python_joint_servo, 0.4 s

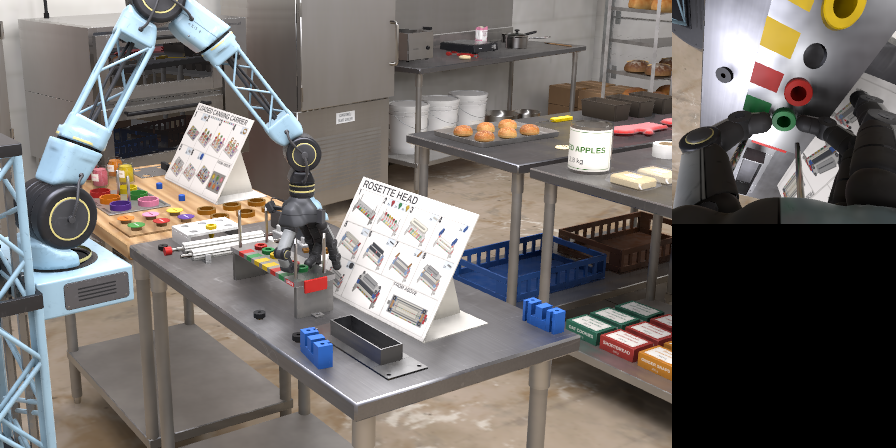R joints -7 27 -25 120 14 38 -43, 585 -139 96, -4 -3 -100, 96 29 -5, 29, tips 0 -27 158, 30 94 177, 0 25 160, -30 96 176. Torso joints 530. Base. Camera -588 -1901 841, 56 78 -29, 81 -59 0
arm.servo_j([-0.120, 0.473, -0.430, 2.089, 0.243, 0.661, -0.757])
arm.gripper.move(0.029)
arm.move_thumb(0.000, -0.027, 0.158)
arm.move_index(0.030, 0.094, 0.177)
arm.move_middle(0.000, 0.025, 0.160)
arm.move_ring(-0.030, 0.096, 0.176)
torso.move(0.530)
base.move(0.000, 0.000, 0.000)

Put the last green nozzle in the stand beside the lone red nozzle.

arm.gripper.move(0.042)
arm.move_thumb(0.000, -0.034, 0.158)
arm.move_index(0.030, 0.116, 0.164)
arm.move_middle(0.000, 0.031, 0.160)
arm.move_ring(-0.030, 0.115, 0.165)
